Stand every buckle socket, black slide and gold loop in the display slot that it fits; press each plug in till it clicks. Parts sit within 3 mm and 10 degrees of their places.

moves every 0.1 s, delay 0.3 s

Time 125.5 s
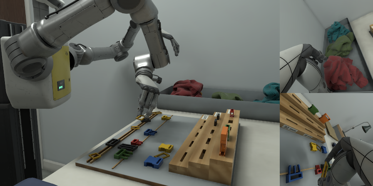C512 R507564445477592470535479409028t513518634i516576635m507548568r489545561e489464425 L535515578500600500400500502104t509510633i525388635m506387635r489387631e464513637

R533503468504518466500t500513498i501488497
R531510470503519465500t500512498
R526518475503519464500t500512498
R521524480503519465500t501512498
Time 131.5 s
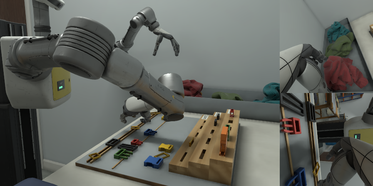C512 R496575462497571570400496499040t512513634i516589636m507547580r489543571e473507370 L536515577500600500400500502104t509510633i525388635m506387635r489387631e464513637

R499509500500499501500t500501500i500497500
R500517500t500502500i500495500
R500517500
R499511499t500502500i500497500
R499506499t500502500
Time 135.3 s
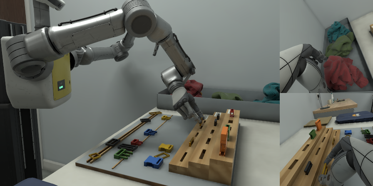C512 R557572457563571469455501411019t514525634i516570635m507549568r489546561e499482447 L536515578500600500400500502104t509510633i525388635m506387635r489387631e464513637

R499501499500500499500t498505499m500499502r500500502
R499503498t498505499m500499503r500499502
R499505498t498505499r500499502
R500506499t498505499m500500502r500499502
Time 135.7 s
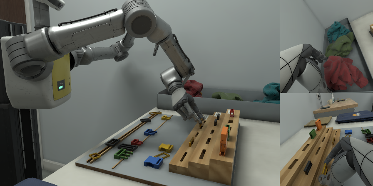C512 R557572458563571469455502411019t514524634i517571635m507549568r489546561e499482447 L536515578500600500400500502104t509510633i525388635m506387635r489387631e464513637

R499507499t498505499
R499508499t498505499
Rt498505499m500500501
R499501500t498505499
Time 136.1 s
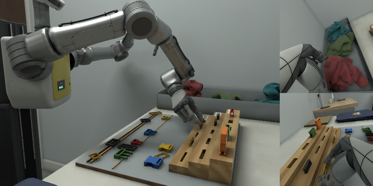C512 R557574457564570469455502411019t514524634i517571635m507548571r489545563e499484447 L536515578500600500400500502104t509510633i525388635m506387635r489387631e464513637

Rt498506499i501494499
Rt498505499
Rt498504499i500495499
Rt499501500i500498500
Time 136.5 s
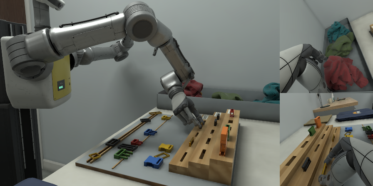C512 R557576457564570469455502411019t514525634i517571635m507547572r489545564e500485447 L535515578500600500400500502104t509510633i525388635m506387635r489387631e464513637

Rt500499500i500501500
hold
Rt500498500i500501499
hold
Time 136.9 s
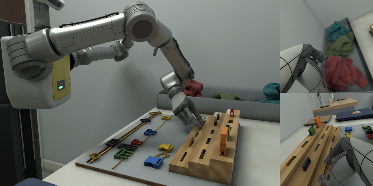C512 R557576457564570469455502411019t514525634i517571635m507547572r489545564e500485447 L536515578500600500400500502104t509510633i525388635m506387635r489387631e464513637

Rt499495500i500503500
Rt499491500i500509500m500500502r500499502
Rt498486500i500512500m500499505r500499504
R499500499t497484500i499510500m500500506r500499505
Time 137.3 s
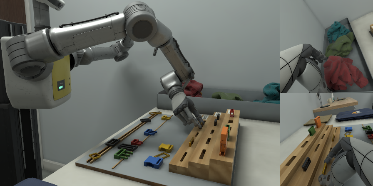C512 R557576457564570469455502411020t514524634i517574635m507548572r489545564e500485447 L536515578500600500400500502104t509510633i525388635m506387635r489387631e464513637

R499500499t498486500m500500505r500500504
Rt498489500r500500503
R499501500500500500500m500500502
R499500500
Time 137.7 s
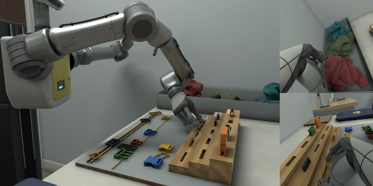C512 R557576457564570469455502411037t513514633i516586635m507547578r489544569e500485447 L535515578500600500400500502104t509510633i525388635m506387635r489387631e464513637

R497499501r500500501
R493494502t499497500
R489488504t500500501
R487477505t501506500
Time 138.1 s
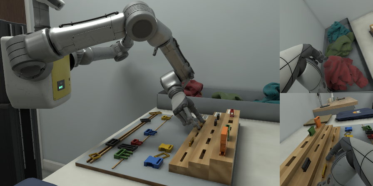C512 R557576457564570470455503411043t512508634i516586635m507547580r489544571e500485447 L536515578500600500400500502104t509510633i525388635m506387635r489387631e464513637

R487469506502501501500t501508500
R482469508511507509500t501508500
R476475512521512517500
R471482515527515521500
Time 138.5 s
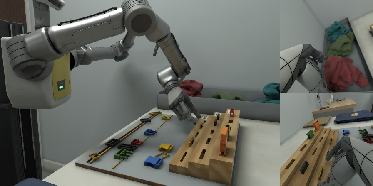C512 R553569460564570470455502411042t512509634i516586635m507547580r489544571e498481447 L536515578500600500400500502104t509510633i525388635m506387635r489387631e464513637

R468488517528515522500e498503464
R465495518527515522500
R463500520527515521500
R462506519527515521500
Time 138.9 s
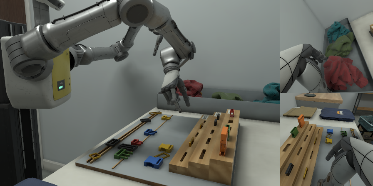C512 R541561466541590484439514422036t513515634i516586635m507547580r489544571e496474435 L536515578500600500400500502104t509510633i525388635m506387635r489387631e464513637

R463510518527515521500
R464514517527515522500
R467518516528515522500
R471522513529515523500
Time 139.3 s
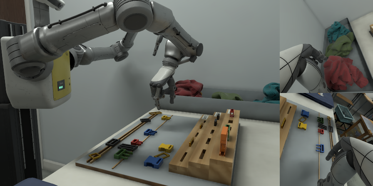C512 R524562475512598515419518444036t513515634i516586635m507547580r489544571e495480420 L536515578500600500400500502104t509510633i525388635m506387635r489387631e464513637

R476524509529515523500
R483524505524513519500e492550472
R491520501517510513500e493538481
R495511500509505506500
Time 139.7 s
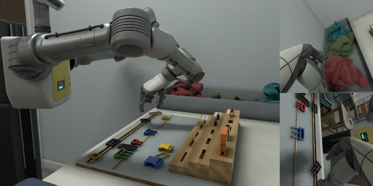C512 R511569483488585551405506468036t513515634i516586635m507547580r489544571e495497404 L536515578500600500400500502104t509510633i525388635m506387635r489387631e464513637

R498504500
hold
hold
R500509499500500501500
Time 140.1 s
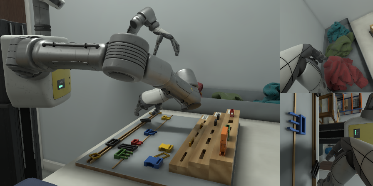C512 R507575485482571568402496479036t513515634i516586635m507547580r489544571e492513395 L536515577500600500400500502104t509510633i525388635m506387635r489387631e464513637

R500517500
R500517500
R499512500
hold
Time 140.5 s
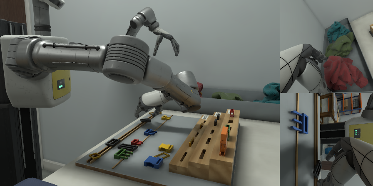C512 R507578485482571568402495479036t513515634i516586635m507547580r489544571e492514395 L535515578500600500400500502104t509510633i525388635m506387635r489387631e464513637

hold
R499499499
R499500499
hold
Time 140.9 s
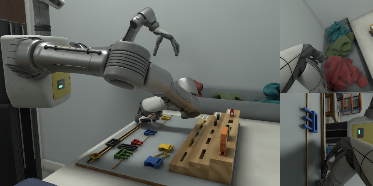C512 R507582485482571568402495479036t513515634i516586635m507547580r489544571e493518396 L536515578500600500400500502104t509510633i525388635m506387635r489387631e464513637

hold
Ri500497500
Rt500501500i500495500
hold
Rt500502500i500495500
Rt500503500i500495500
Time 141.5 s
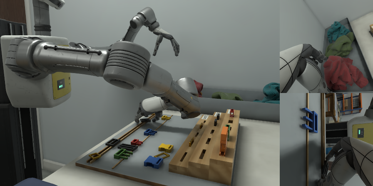C512 R507582485482571568402495479035t513515634i516585635m507547580r489544571e493518396 L536515578500600500400500502104t509510633i525388635m506387635r489387631e464513637

hold
Rt500504500i500496500
Rt501504500i500496500
Rt501504500i500496500
